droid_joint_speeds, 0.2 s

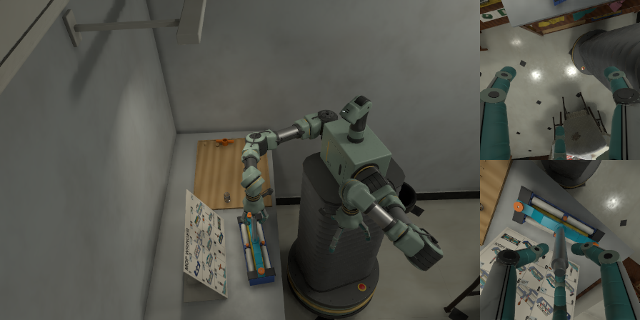R joints 92 -2 -78 73 -138 128 130, 511 81 259, 1 -1 -100, 19 98 -1, 42, tips 0 -29 146, 25 15 147, -26 15 146. L joints 152 76 -108 130 -108 146 -89, 253 361 403, 0 0 -100, 0 -100 0, 142, tips 0 82 147, 71 -41 147, -71 -41 147. Torso joints 377. Base. Camera 796 1040 1624, -17 -68 -71, -95 30 -6

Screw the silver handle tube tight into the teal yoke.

[0.00, 0.00, 0.00, 0.00, 0.00, 0.00, 0.00, 0.81, 0.000, 0.037, -0.012, -0.041, -0.027, -0.017, 0.046, -0.025, -0.014, 0.00, 0.00, 0.00, 0.00, 0.00, 0.00, 0.00, 0.00, 0.000, 0.000, 0.000, 0.000, 0.000, 0.000, 0.000, 0.000, 0.000, 0.000, 0.000, 0.000, 0.00]
